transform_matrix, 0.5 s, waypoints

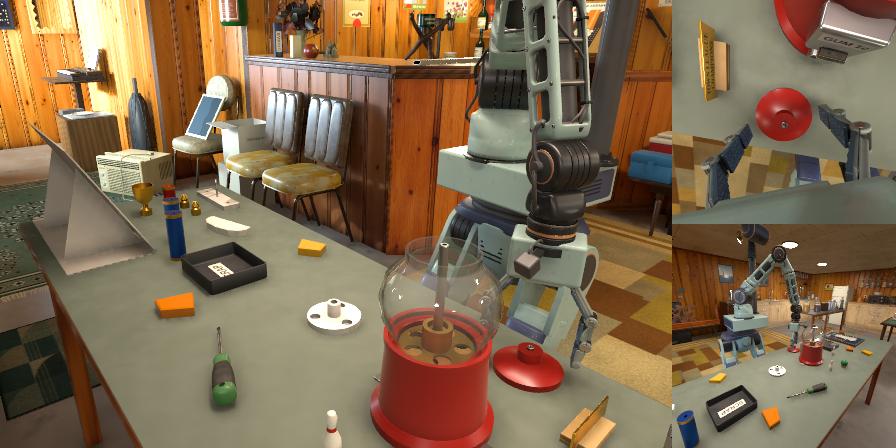R 271 290 43, 1 0 -100, 54 -84 1, 112. Base. Camera 864 665 486, -51 -78 -36, -84 55 0
matrix: 0.843 0.538 0.006 0.271 0.538 -0.843 -0.004 0.290 0.002 0.007 -1.000 0.043; gripper: 0.112
base: 0.000 0.000 0.000

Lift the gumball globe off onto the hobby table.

matrix: 0.843 0.538 0.007 0.272 0.538 -0.843 -0.003 0.290 0.005 0.006 -1.000 0.075
